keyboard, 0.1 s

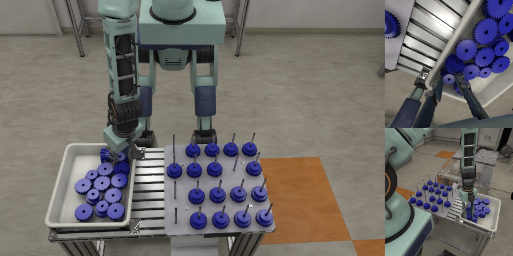R -195 828 575, -20 97 17, -66 -1 -75, 33. Base. Camera 871, 3 76 64, 100 -4 0

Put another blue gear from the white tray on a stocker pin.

> a1 r2 w2 x10
